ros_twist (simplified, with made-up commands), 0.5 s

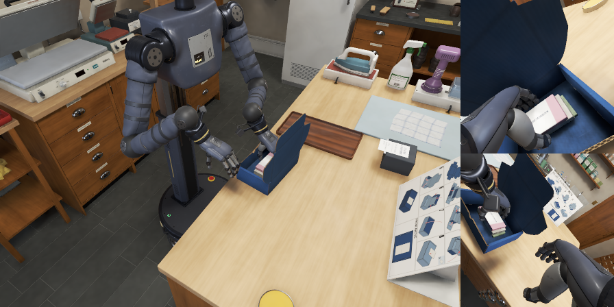R 435 -265 1053, 3 -6 -100, 91 42 1, 68, tips 15 6 125, 21 88 125, 4 89 125, -12 89 122, -27 91 109. L 482 -30 929, 0 0 -100, -100 0 0, 67, tips 15 -5 124, 21 -87 125, 4 -87 125, -13 -88 121, -27 -89 109. Base. Camera 931 -814 1799, -47 57 -68, 78 63 -1

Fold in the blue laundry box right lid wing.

right_twist: {linear: {x: 0.039, y: 0.031, z: -0.030}, angular: {x: 1.01, y: 0.15, z: -0.36}}
right_gripper: {position: 0.091}
right_thumb: {thumb_x: 0.000, thumb_y: -0.015, thumb_z: 0.000}
right_index: {index_x: 0.000, index_y: 0.015, index_z: 0.000}
right_middle: {middle_x: 0.000, middle_y: 0.016, middle_z: 0.000}
right_ring: {ring_x: 0.000, ring_y: 0.014, ring_z: 0.000}
right_little: {little_x: 0.000, little_y: 0.013, little_z: -0.005}
left_twist: {linear: {x: 0.000, y: 0.000, z: 0.000}, angular: {x: 0.00, y: 0.00, z: 0.00}}
left_gripper: {position: 0.094}
left_thumb: {thumb_x: 0.000, thumb_y: 0.020, thumb_z: 0.000}
left_index: {index_x: 0.000, index_y: -0.020, index_z: 0.001}
left_middle: {middle_x: 0.000, middle_y: -0.019, middle_z: 0.000}
left_ring: {ring_x: 0.000, ring_y: -0.018, ring_z: 0.000}
left_little: {little_x: 0.000, little_y: -0.017, little_z: -0.006}
cmd_vel: {linear: {x: 0.000, y: 0.000}, angular: {z: 0.000}}
